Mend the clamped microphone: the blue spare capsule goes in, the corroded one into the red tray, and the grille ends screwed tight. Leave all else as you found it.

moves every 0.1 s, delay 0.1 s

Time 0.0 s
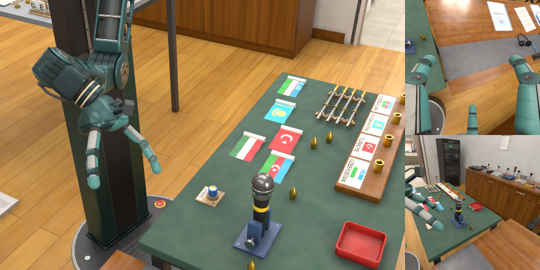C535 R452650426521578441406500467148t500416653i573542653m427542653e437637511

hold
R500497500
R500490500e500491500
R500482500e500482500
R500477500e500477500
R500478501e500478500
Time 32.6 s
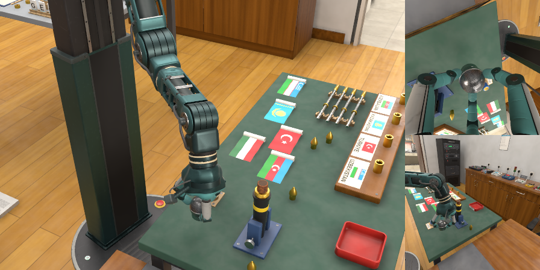C535 R494696451495596528483471594046t500467652i527516652m474515652e468623510

R500519500i481487491m519488491
R500515500i481487491m519488491
R500508500499500500500i482486491m518488491
R500503500i482486491m518488491
Ri482486491m519488491
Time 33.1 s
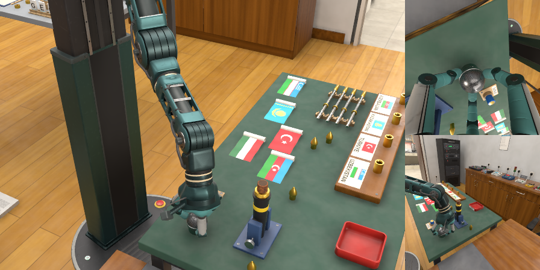C535 R492706451495596529484471594046t500468652i527516652m474515652e468620507

Ri482486491m519488491
Rt500513496i486489494m514491494
Rt500504499i495496499m505497499
Rt500499500i501500500m499500500
Rt500499500
Rt500498500i501501500m499501500
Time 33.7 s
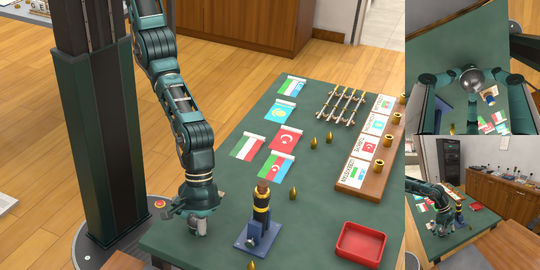C535 R492706451495596528484472595048t500466653i528516652m473516652e468621508

Rt500498500i502501500m498501500
Rt500495500i504502500m495503500
Ri504502500m495503500
R500499500t500498500
hold
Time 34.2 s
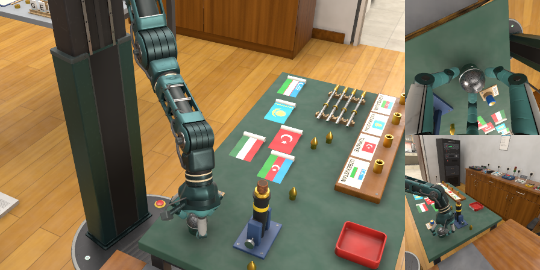C535 R493707451495596528484472595058t500461653i532518652m468518652e468620508

hold
hold
R500498499
R500489499
R501479500
R505471501499499500500
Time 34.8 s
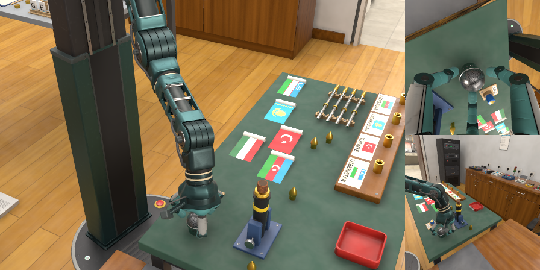C535 R493704451496596528484472595061t500461653i533519652m467519652e468621508

R510466500497497499500
R521460497495495498500
R530456495494494497500
R537455495493493497500
R539457495492493498500
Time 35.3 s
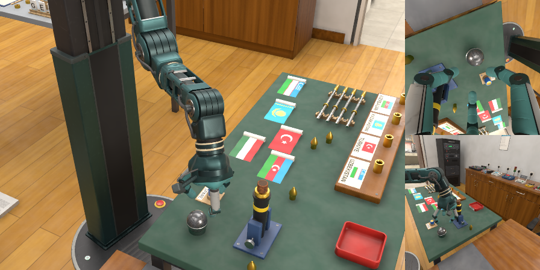C535 R501685450497598521478479595061t500461653i533519652m467519652e469624513

R541459494491492498500
R541460494491492497500
R538466494493493498500
R533475495494495499500
R524489496495496499500
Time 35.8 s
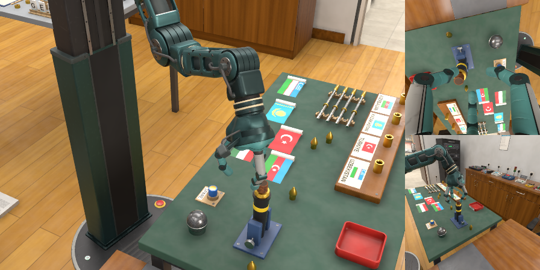C535 R522664446499600505464495593061t500461653i533519652m467519652e479620512

R514502498497497499500
R506505499
R501502500
hold
hold
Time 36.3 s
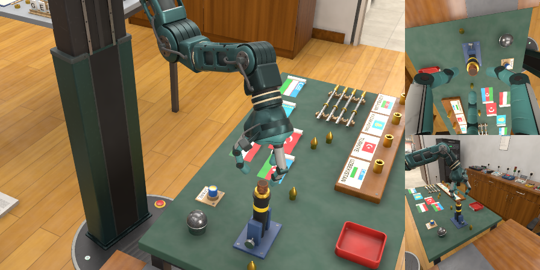C535 R529662445500600500460500592061t500461653i533519652m467519652e482618512

R500507500t500503500i498499500m502499500
R500514500t500505500i496498500m504498500
R500517500t500505500
R500517500t500505500i496498500m504498500
R500517500t500505500i496498500m504498500
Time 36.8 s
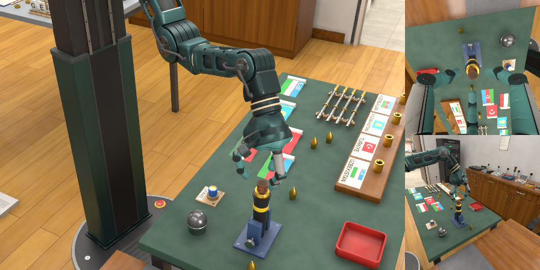C535 R529667445500600500460500592053t500466653i530518652m469518652e482618512

R500515500t500505500i496498500m504498500
R500509500t500505500i496498500m504498500
Rt500505500i496498500m504498500
Rt500505500i496498500m504498500
Rt500505500i496498500m504498500
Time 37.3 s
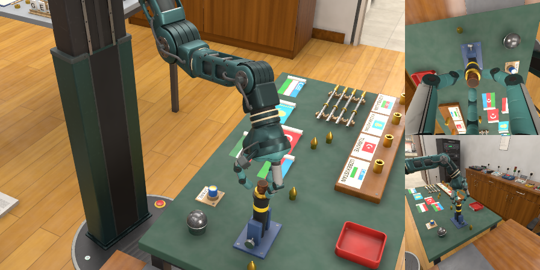C535 R529673445500600500460500592040t500473653i525514652m475515652e482619513

Rt500505500i496498500m504498500
Rt500505500i496498500m504498500
Rt500505500i496498500m504498500
Rt500505500i496498500m504498500
Rt500505500i496498500m504498500
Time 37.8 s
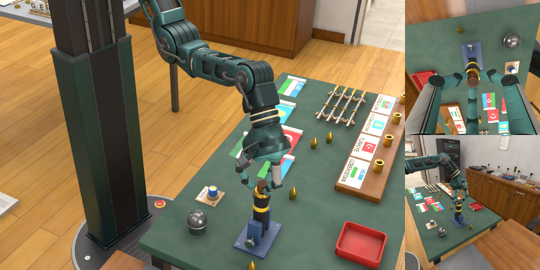C535 R529673445500600500460500592025t500482653i519511652m481511652e481619513

Rt500501500i496498500m504498500
Ri496498500m502499500
Rt500507497i493496497m507496497
Rt500514494i486492492m514492492
Rt500516492i483490489m517490489
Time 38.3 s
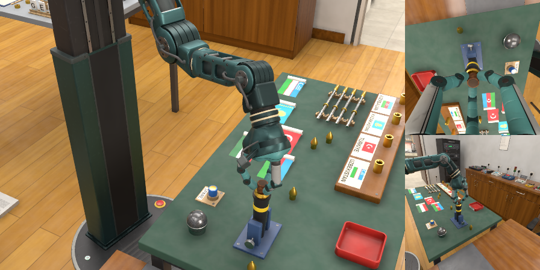C535 R529673445500600500460500592021t500483653i516509653m483510653e481619513

Rt500512494i487492492m514492492
hold
hold
hold
R500493500t500512494i486492492m515491492
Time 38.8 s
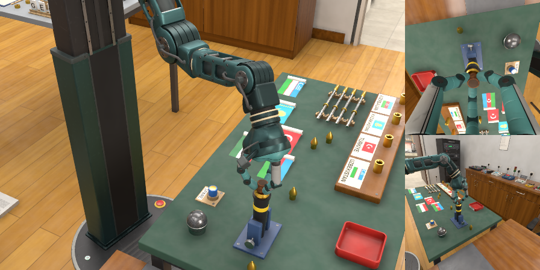C535 R529673445500600500460500592018t500485652i516509652m484509652e481619513

R500487500t500513494
R500483501
R502482500499500499500t500513493i485491491m516490491
R513479498497498496500t500514493m516490491
R526477496494495493500i484491491m516490491
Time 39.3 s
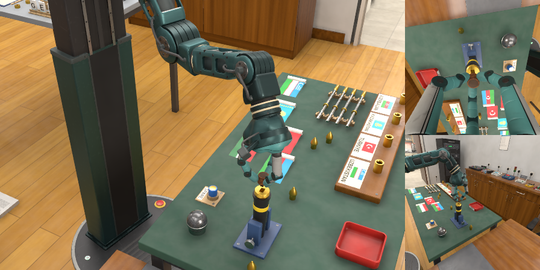C535 R530667445501600499460501592018t500485652i516509652m484509652e482618513

R541477494491494490500m517490490
R551478493489493489500m517489490
R556480492487492488500t500515492i483490490
R557482491486492487500t500516492i482489489m519488489
R557483491486492487500
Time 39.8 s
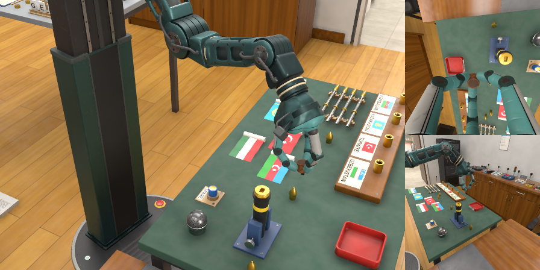C535 R552655441518597484452523585018t500485652i515509652m484509652e488615513

R557483491486492488500
R555484491487493490500m519488489
R552485491489495491500
R541488493492497493500
R529491496494497496500
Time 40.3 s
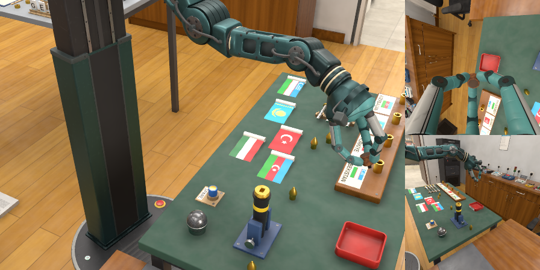C535 R582646435539586466449551570018t500485652i515509652m484509652e500603510

R514495498497498498500
hold
R499500500
hold
hold
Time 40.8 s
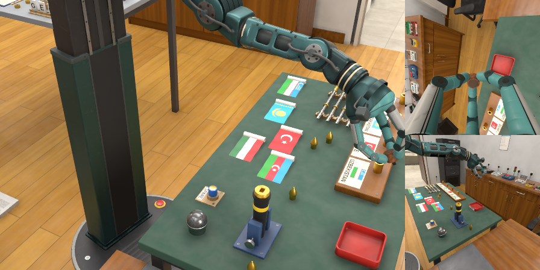C535 R590643434544582463450556566018t500485652i515509652m484509652e505595509

R500503500
R500507500e500507500
R500511500e500514501
R500517500m519488488e500519501
R500520500e500521500
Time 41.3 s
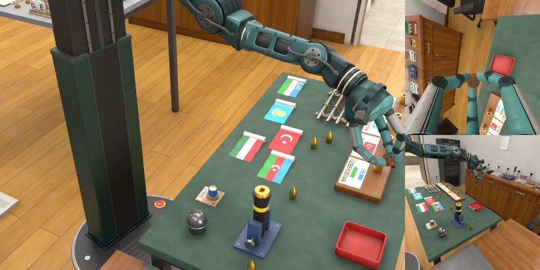C535 R590646434544582463450556566018t500485652i515509652m484509652e505598509

R500524500m519488489e500521500
R500528500m519488489e501519499
R500525500m519488489e501519499
R500521500m519488489e500520500
R500519500m519488489e500520500
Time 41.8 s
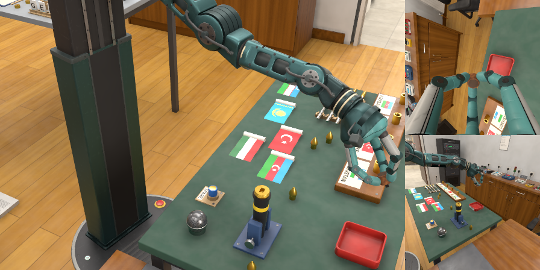C535 R590659434543582463450556566018t500485652i515509652m484509652e505609508

R500519500m519488489e500520500
R500520500m519488489e500520500
R500520500m519488489e500521500
R500521500m519488489e500520500
R500521500m519487489e500520500
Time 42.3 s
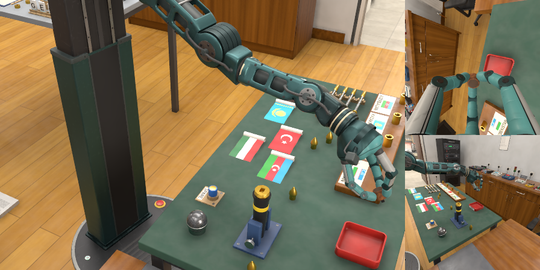C535 R590670434544582463450556566018t500485652i515509652m484509652e505620508

R500519500m519487489e500521500
R500520500m519487488e500521500
R500520500m519487488e500521500
R500520500m519487488e500520500
R500520500m519487488e500520500
